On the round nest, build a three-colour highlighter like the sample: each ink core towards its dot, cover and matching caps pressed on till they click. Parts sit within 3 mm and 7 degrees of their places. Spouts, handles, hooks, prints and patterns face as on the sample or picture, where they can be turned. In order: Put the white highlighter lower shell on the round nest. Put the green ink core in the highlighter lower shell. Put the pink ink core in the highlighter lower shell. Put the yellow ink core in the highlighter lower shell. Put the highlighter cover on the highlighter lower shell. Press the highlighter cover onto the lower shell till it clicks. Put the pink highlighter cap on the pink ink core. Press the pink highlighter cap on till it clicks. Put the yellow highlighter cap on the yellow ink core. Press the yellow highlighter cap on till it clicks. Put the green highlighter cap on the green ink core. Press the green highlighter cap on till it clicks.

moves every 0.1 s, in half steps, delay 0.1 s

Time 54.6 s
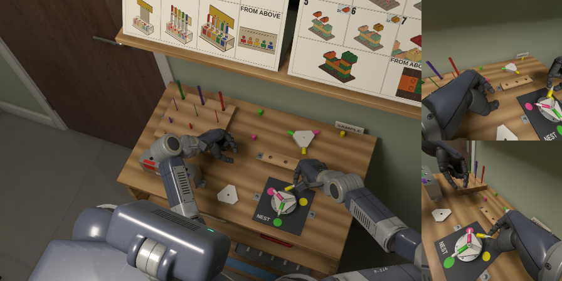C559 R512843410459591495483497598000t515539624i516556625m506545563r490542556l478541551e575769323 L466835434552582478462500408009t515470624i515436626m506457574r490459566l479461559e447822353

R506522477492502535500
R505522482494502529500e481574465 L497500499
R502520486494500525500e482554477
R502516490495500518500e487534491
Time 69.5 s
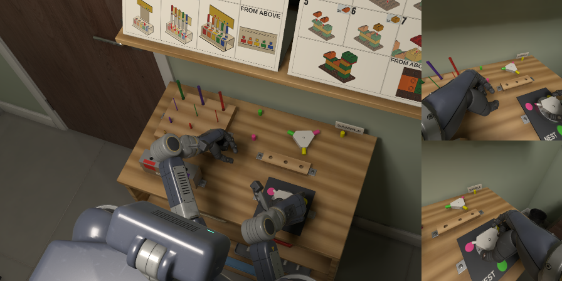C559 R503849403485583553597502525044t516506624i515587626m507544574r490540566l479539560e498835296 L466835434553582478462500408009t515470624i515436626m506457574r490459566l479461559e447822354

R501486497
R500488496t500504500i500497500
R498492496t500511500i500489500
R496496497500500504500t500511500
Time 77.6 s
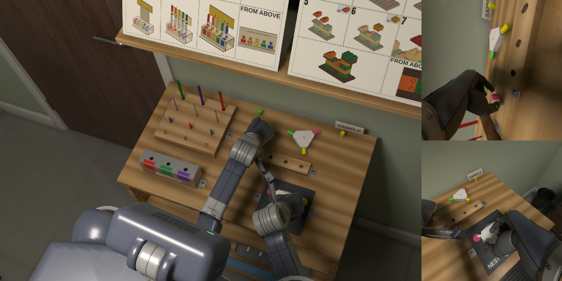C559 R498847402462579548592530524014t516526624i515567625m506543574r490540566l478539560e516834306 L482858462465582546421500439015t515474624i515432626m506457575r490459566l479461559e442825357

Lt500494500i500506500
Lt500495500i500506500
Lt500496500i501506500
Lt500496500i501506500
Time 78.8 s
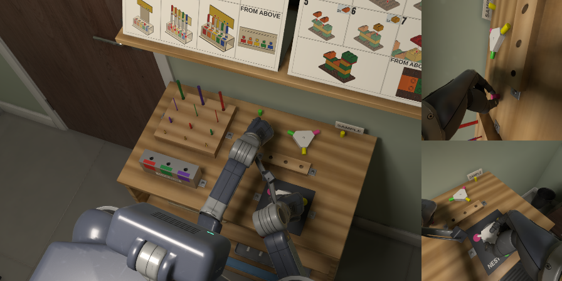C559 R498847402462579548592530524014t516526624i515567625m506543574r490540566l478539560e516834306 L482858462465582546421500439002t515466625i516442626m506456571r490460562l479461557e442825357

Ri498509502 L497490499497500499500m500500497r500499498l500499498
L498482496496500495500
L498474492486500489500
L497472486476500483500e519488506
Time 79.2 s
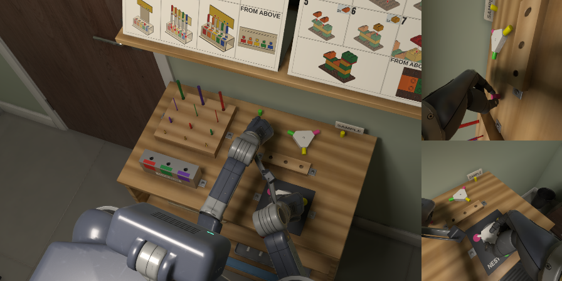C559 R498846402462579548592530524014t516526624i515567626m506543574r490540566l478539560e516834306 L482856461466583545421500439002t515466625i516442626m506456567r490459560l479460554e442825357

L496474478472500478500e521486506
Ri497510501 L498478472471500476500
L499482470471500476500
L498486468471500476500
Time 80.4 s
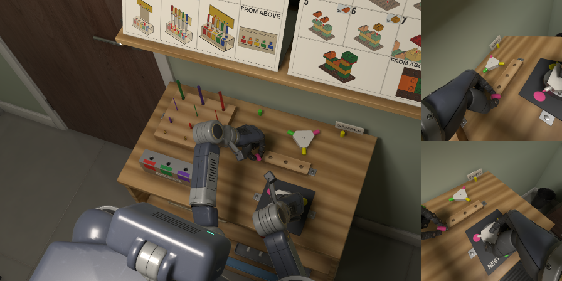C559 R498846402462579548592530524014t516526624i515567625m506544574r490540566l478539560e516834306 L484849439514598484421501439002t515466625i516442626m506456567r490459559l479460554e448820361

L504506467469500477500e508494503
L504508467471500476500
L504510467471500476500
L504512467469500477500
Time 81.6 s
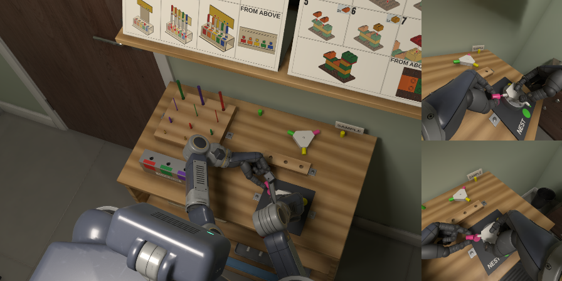C559 R498846402462579548592530524014t516526624i515567626m506544574r490540566l478539560e516834306 L490853418551558436421500438002t515466625i516442626m506456567r490459559l479460554e447820361

hold
hold
L498500496500498500500
L501498493500494500500
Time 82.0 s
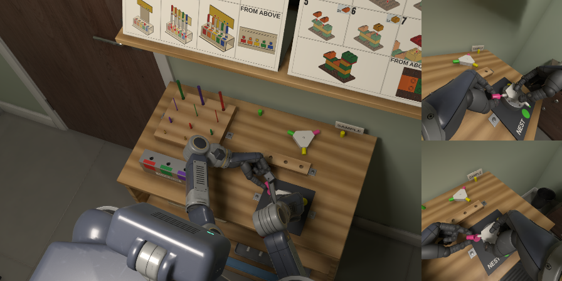C559 R498846402462579548592530524014t516526624i515567626m506544574r490540566l478539560e516834306 L490853418551558436422500438002t515466625i516442626m506456567r490459559l479460554e447820361

L506498490
L508498489e508498485
L508500489
L508500489
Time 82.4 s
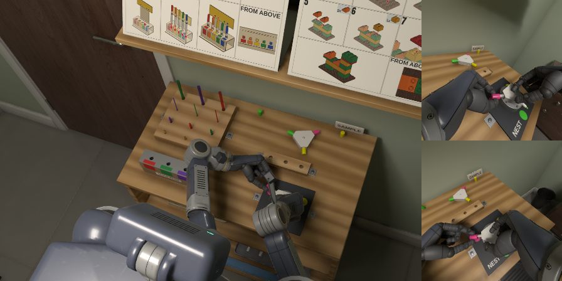C559 R498846402462579548592530524014t516526624i515567625m506544574r490540566l478539560e516834306 L491852416553558437423500436002t515466625i516442626m506456567r490459559l479460554e448821357

Ri498510501 L506500490498500501500
L508500489t502495499i501506498
Lt501498500i500502500
L505502496499500498500t500501500i500499500
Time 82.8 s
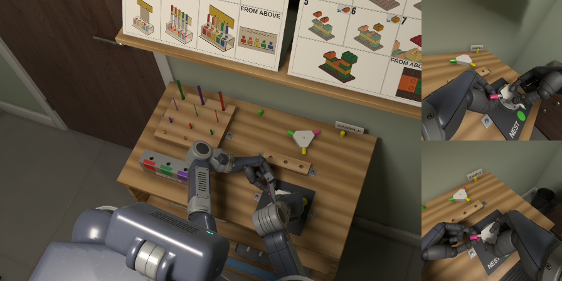C559 R498846402462579548593530524014t516526624i515567625m506544574r490540566l478539560e516834306 L492852414552558437423500436002t515466625i516442626m506456567r490459559l479460554e449821355

Lt500502500i500497500
Lt500503499i500497499
Lt500504500i499495500
Lt500505500i499493500m500500502r500500502l500500502
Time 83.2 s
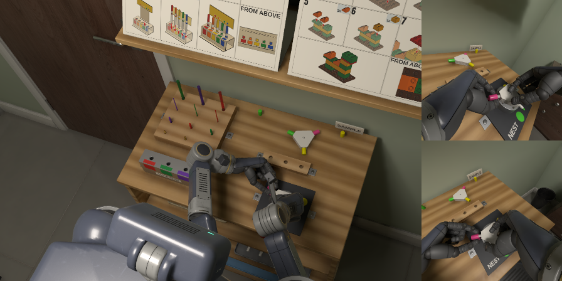C559 R498847402462579548592530524014t516526624i515567625m506544574r490540566l478539560e516834306 L493852414553557437424500436006t514469624i516440626m506456567r490459559l479460554e449821355

Lt500503500i499495500m500501504r500502503l501502503
Lt501501500m500502504r500502503
Lm500501504r500501503l500501503
Li500500499l500500502
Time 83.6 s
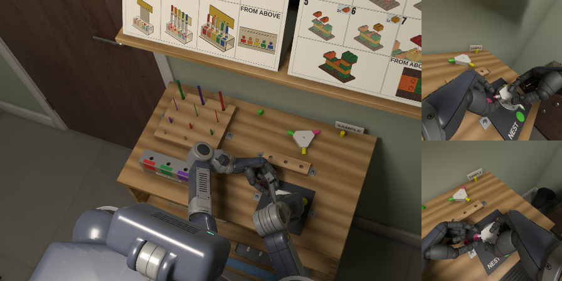C559 R498847402462579548592530524014t516526624i515567625m506544574r490540566l478539560e516834306 L493852414553557437424500436011t515472624i515434626m506458571r491460563l479462557e449821355

Ri497510502 Lr500500502
Lm500499502r500500502l500500501
hold
hold
L491500509
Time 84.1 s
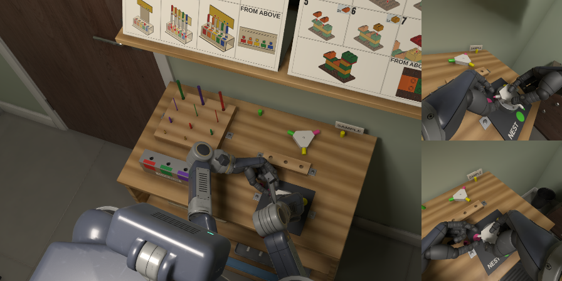C559 R498846402462579548592530524014t516526624i515567626m506544574r490540566l478539560e516834306 L493852414553557437424500436012t515472625i515434625m507457574r491460565l479462559e449821355

L486500516i500501500
L483500520
L483500515
L479500502
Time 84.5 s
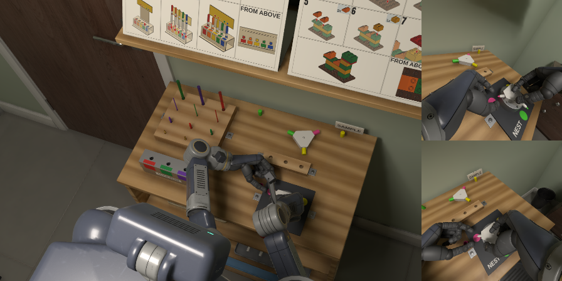C559 R498846402462579548592530524014t516526624i515567626m506543574r490540566l478539560e516834306 L490852417553557437424500435011t515472625i515435625m507457574r491460566l479462559e448821358

L477502489
L483502484
L491500486
Ri498510501 L498500492
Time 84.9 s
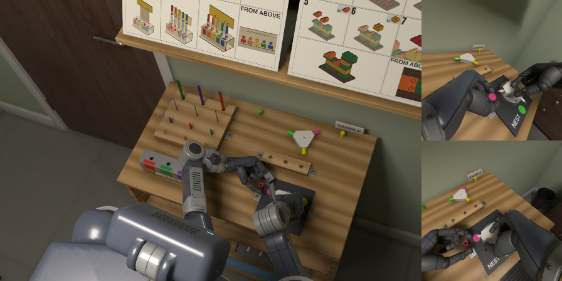C559 R498846402462579548592530524014t516526624i515567626m506543574r490540566l478539560e516834306 L487852414553557437424500436011t515472625i515435625m507457574r491460566l479461559e447822356

L504502494
L506502490
L507500488
R488520499 L507500488
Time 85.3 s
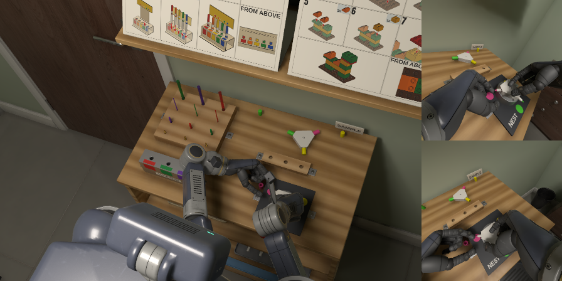C559 R498847402462579548592530524014t516526624i515567625m506543574r490540566l478539560e516834306 L488853412553557437424500436011t515472625i515435625m507457574r491460566l479461559e446823354

R490520498 L508500485
Ri497510501 L511500481
R489520496 L515500477i500500501
R489520496 L516500474
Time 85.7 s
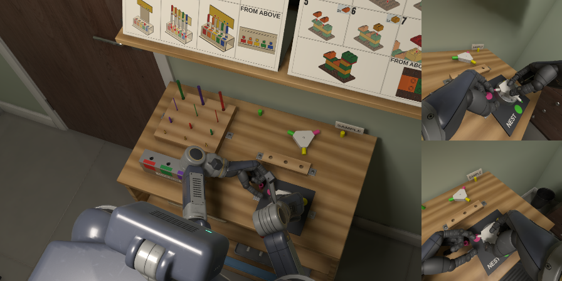C559 R498846402462579548593530524014t516526624i515567625m506544574r490540566l478539560e515835305 L488852411554557439425500434011t515472625i515434625m507457574r491460566l479461559e446823351

R489520496 L518500473
Ri498510501
hold
R492520497i498509501
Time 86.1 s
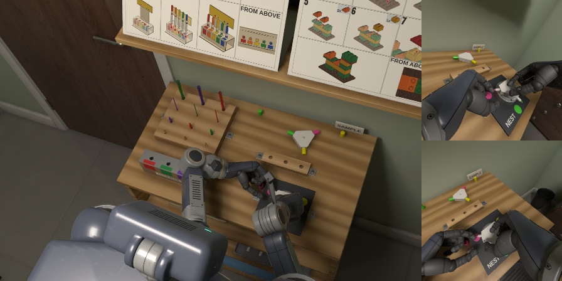C559 R498846402462579548593530524015t516526624i515569625m506544574r490540566l478539560e514835304 L488852411555558440426500433012t515472625i515434625m507457574r491460566l479461559e446824350

hold
L522502476
Ri498508502 L524502475
L525502474
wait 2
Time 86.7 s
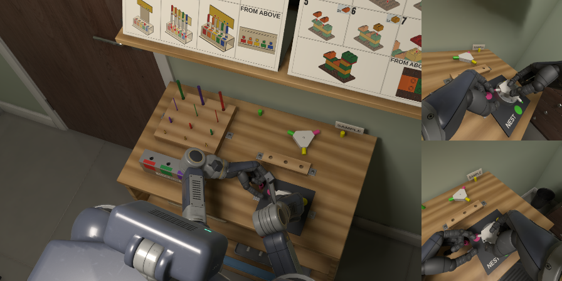C559 R498846402462579548593530524014t516526624i515568626m506543574r490540566l478539560e514835304 L488852411555558440426500432011t515472625i515435625m507457574r491460566l479461559e446824349

Ri498508501 Li501500501
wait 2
Li501499501
Ri498507502
L523502473t500501500i501496501
R490520498 L514500484
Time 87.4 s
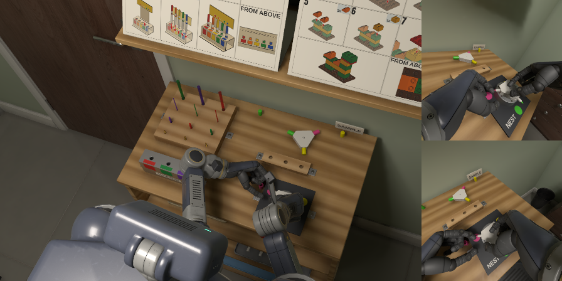C559 R498846402462579548593530524014t516526624i515567626m506543574r490540566l478539560e514835304 L488852411555558440426500432011t515472625i515436625m507457574r491460566l479461559e446824349

R487522502 L503500496i501496501
L495502509i501496501
R487522504i497508501 L490502520
L499500525i500497500e510488530
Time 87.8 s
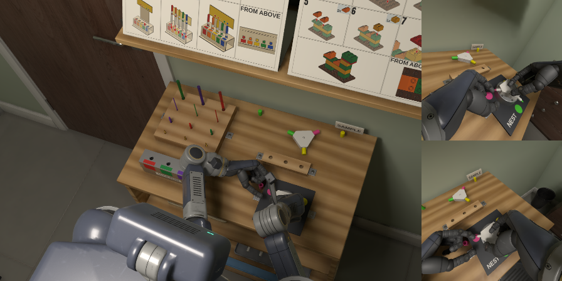C559 R499846402462579549592530524013t516526624i516566626m506543574r490540566l478539560e515835305 L488852412553557438424500435013t515473625i516432626m507457574r491460566l479461559e446823353

Ri497510500 L511500522i499501499e513486522
L517500512
L515502499
L518500487i500501500
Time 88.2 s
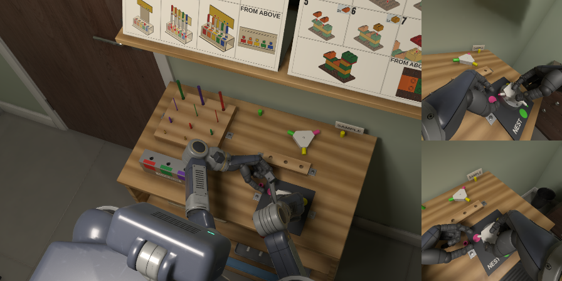C559 R498847402462579548592530524014t516526624i515567625m506544574r490540566l478539560e516834306 L490853416553557437423500436013t515473625i515433625m507457574r491460566l479461559e448821358

L518500478
L510500484
Ri498509502
L498500501
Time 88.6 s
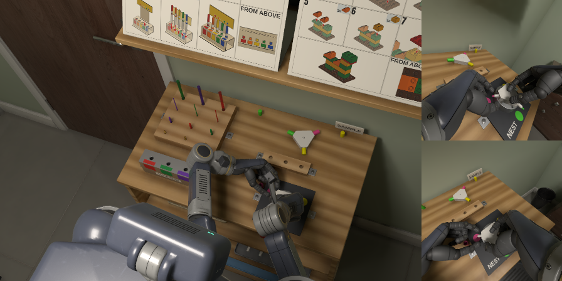C559 R498847402462579548592530524014t516526624i515567625m506544574r490540566l478539560e516834306 L493853413553557437423500436013t515473625i515433625m507457574r491460566l479461559e448822354

Lt500495500i500504500
Li500505500
Lt500495500i500505500
Lt500495500i500505500
Ri498510502 Lt500495500i500505500
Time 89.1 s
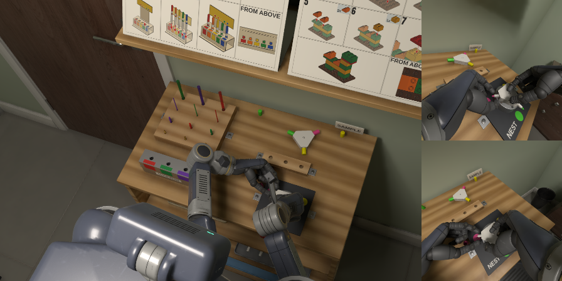C559 R498847402462579548592530524014t516526624i515567625m506544574r490540566l478539560e516834306 L493853413553557437424500436006t515468625i515437626m507457574r491460566l479461559e448822354

Lt500495500i501505500
Lt500495500i501506500
Lt500495500i500503500
Lt500495500i500501500
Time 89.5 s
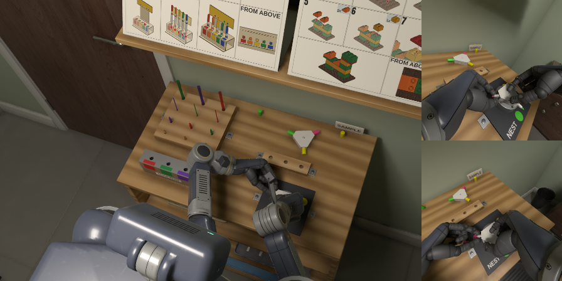C559 R498846402462579548592530524014t516526624i515567625m506544574r490540566l478539560e516834306 L493853413553557437424500436000t515463625i516442626m507457574r491460566l479461559e448822354

Lt500498499i501504499
Lt500499499m500500499l500499500
L496502502r499499499l500499499
L495502504i500504499
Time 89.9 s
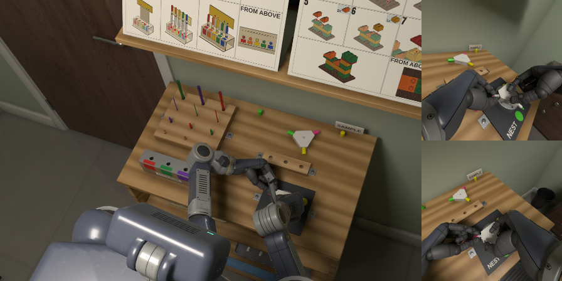C559 R498846402462579548592530524014t516526624i515567625m506544574r490540566l478539560e516834306 L493852413553557437424500435000t515461625i516442626m507457574r491460566l479461559e448822354

L495500504m500500499
L495500504
hold
L496500502
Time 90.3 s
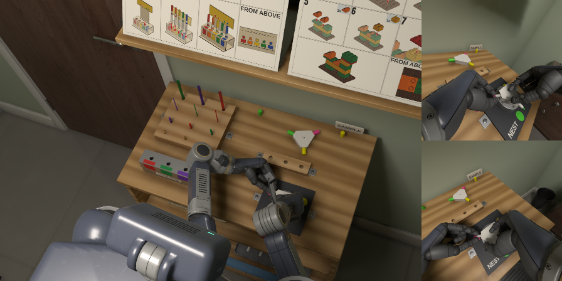C559 R498846402462579548592530524014t516526624i515567625m506544574r490540566l478539560e516834306 L493853413553557437424500436000t515461624i516444626m507457573r490460565l478460558e448821355

Ri497511502
hold
R486518503 L495500503
R485506501 L488498512t500502500i500500499
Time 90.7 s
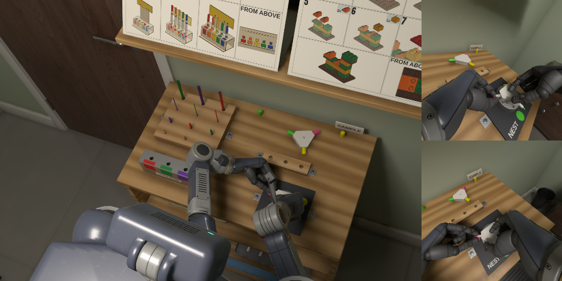C559 R498846402462579548592530524014t516526624i515567626m506543574r490540566l478539560e516834306 L492853414553557437424500436000t515461624i516444626m507457573r490460565l478460558e448821355

R488492499497496504500 L479496521501498502500t500507500i500495499m500500501r500500501l501500501
R511472495498494501500e516496506 L470494526504488505500t500511500i499491499m500500502
R540456485503492496500i499504500e509498491 L464492522509476509500i499491500
R567458469504486494500i501495499 L459492516510470511500r500500501
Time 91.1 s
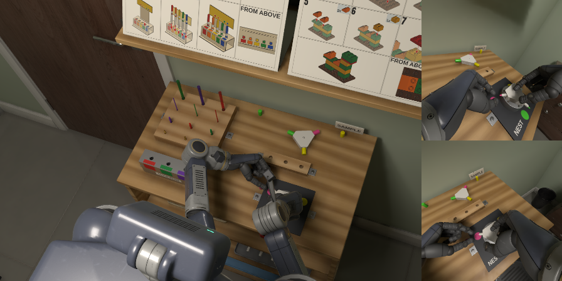C559 R498844402461579546592531525018t516526624i513576627m506544574r490540566l478539560e518834308 L488852418554559440426499433003t515466624i516440625m507457573r490460565l479460559e447822356

R588468462505484493500i502491498 L457496512511468513500
R599478461507484492500 L462504509510472511500e491508462
R600488463508484489500 L470512508509476509500
R601494464507484488500i500498500 L482512504505482506500
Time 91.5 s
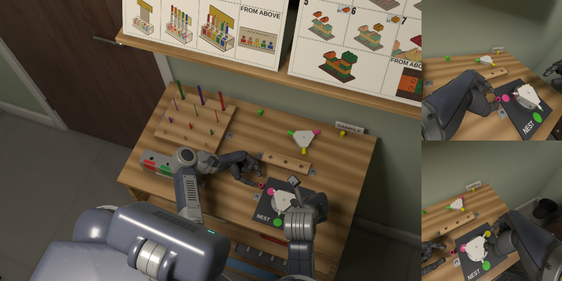C559 R516836395459579545590525536015t516526624i515569626m506544574r490540566l478539560e505835299 L480852422560568458443499418011t515472624i515435625m507457575r490460566l479460559e445824348

R602498463505484488500 L492510502504490505500
R604498463505482488500 L497506499
R603500461505482488500
R601500462506484490500
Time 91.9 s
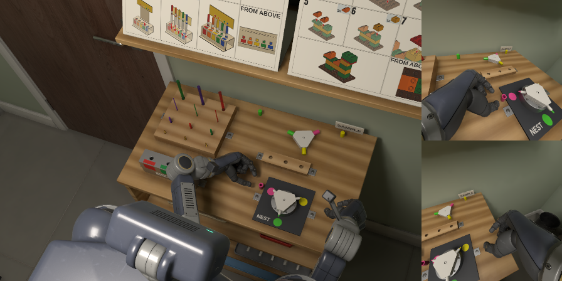C559 R539835387460580544586516549014t516526624i515568626m506543574r490540566l478539560e499835299 L478854423561571466451500413011t515472624i515435625m507457575r490460566l479460559e443825343

R600500463506484490500
R598498463506484490500e574494479
R596498464506484490500e576488474
R588498466506486490500e568484476
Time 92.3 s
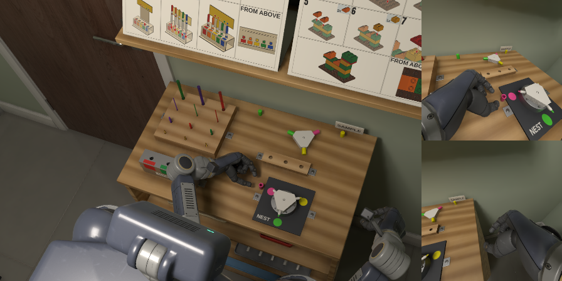C559 R561835379460581543580508560014t516526624i515568626m506543574r490540566l478539560e512835297 L478854423561571465451500413011t515472624i515435625m507457575r490460566l479460559e443825343

R575496472505488493500
R550494480504492494500
R528494489502496495500
R511498495501498497500
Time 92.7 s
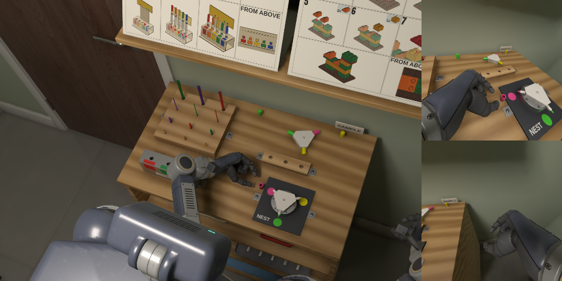C559 R578835373461582542574501567014t516526624i515568626m506543574r490540566l478539560e525831293 L478854423561571466451500413011t515472624i515435625m507457575r490460566l479460559e443825343

hold
hold
R497498499
hold
L498498496
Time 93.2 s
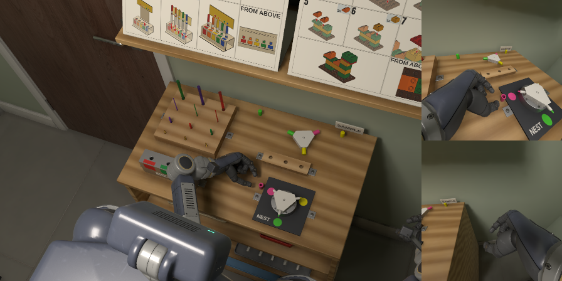C559 R580835373461582542574500568014t516526624i515568626m506543574r490540566l478539560e526831292 L478854423561571465451500413011t515472624i515435625m507457575r490460566l479460559e443825343

R496498500
hold
hold
hold
L507506492497498499500
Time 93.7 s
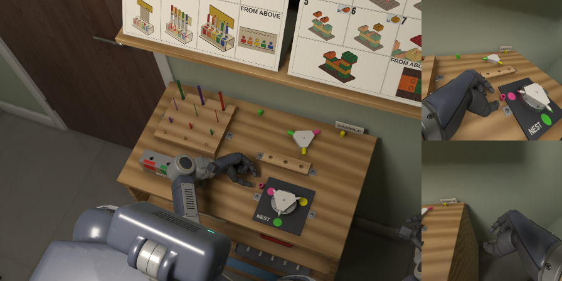C559 R579835373461582542574500568014t516526624i515568626m506543574r490540566l478539560e526831292 L478854423561571465451500413011t515472624i515435625m507457575r490460566l479460559e443825343

L516512488
L522516485
L522518485
L516516488
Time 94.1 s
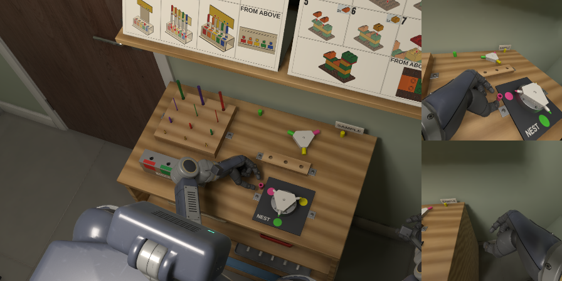C559 R579835373461582542574500568014t516526624i515568626m506543574r490540566l478539560e526831292 L481856421562571465451499413011t515472624i515435625m507457575r490460566l479460559e443825341

L511510490
L505506493
L501502497
hold
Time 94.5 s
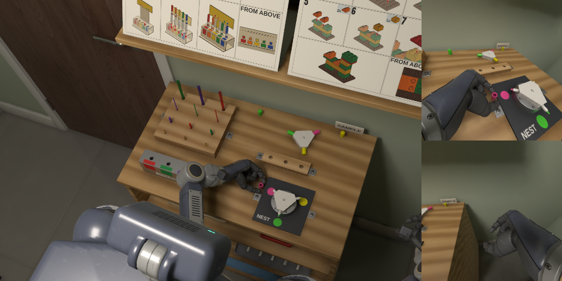C559 R579835373461582542574500568014t516526624i515568626m506543574r490540566l478539560e526831292 L484859419562571465451500413010t515471624i515435625m507457575r490460566l479460559e443826338

Lt500497500i500503500
Lt499496500
Li500504500
Lt500496500i501504500
Lt500497500i500504500
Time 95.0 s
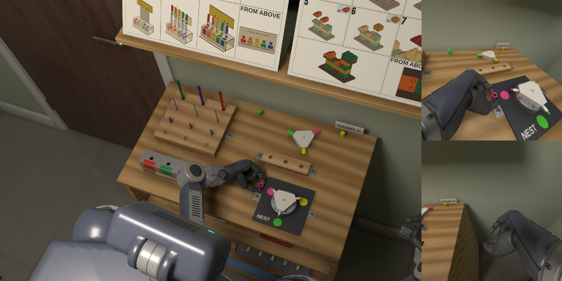C559 R579835373461582542574500568014t516526624i515568626m506543574r490540566l478539560e526831292 L485859419562571465451499413005t515467624i515439625m507457574r490460566l479460559e443826338

Lt500497500i500504500
Lt501500500i500501500
Lt501495498i501505498m500500498r500500498l500500499
Lm500500497r500500497l500500497
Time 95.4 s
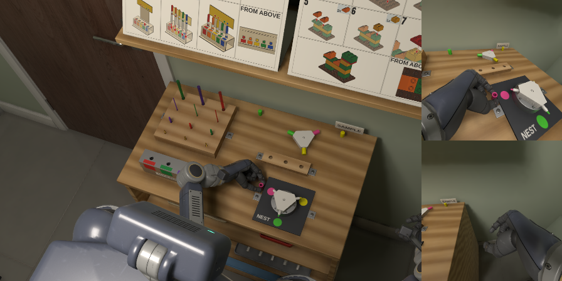C559 R579835373461582542574500568014t516526624i515568626m506543574r490540566l478539560e526831292 L484859419562571465451500413003t515466624i516440626m507457574r490460566l479460559e443826338

Lt500494498i501505498m500500497
Lm500500497r500500497
Lm500500497r500500497l500500498
Lm500500497l500499498
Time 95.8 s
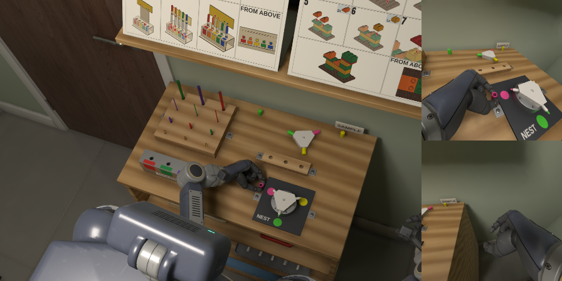C559 R579835373461582542574500568014t516526624i515568626m506543574r490540566l478539560e526831292 L485859419562571465451499413002t515465624i516441625m507456571r490460562l479460556e443826338

R496500502 L497498499
R490500507500496500500 L497490499503500501500m500500497r500499498l500499498
R481500516500490500500 L499480498504502505500
R467502532500480500500 L501478497511504513500
